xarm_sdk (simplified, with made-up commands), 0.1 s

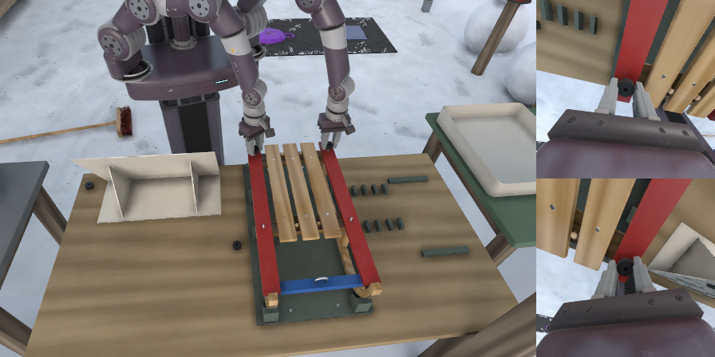R 301 131 192, 0 1 -100, 38 -93 0, 29. L 369 381 193, 0 0 -100, -18 -98 0, 29. Base. Camera 1109 -171 994, -61 27 -74, 37 93 3
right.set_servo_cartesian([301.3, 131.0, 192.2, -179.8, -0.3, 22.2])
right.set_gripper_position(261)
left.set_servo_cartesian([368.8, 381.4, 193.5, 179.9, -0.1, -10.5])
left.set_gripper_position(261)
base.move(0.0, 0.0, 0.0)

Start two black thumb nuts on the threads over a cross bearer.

right.set_servo_cartesian([300.7, 130.3, 187.4, -179.8, -0.2, 22.2])
right.set_gripper_position(171)
left.set_servo_cartesian([368.9, 382.0, 189.3, 179.8, -0.1, -10.5])
left.set_gripper_position(171)
base.move(0.1, 0.2, 0.0)
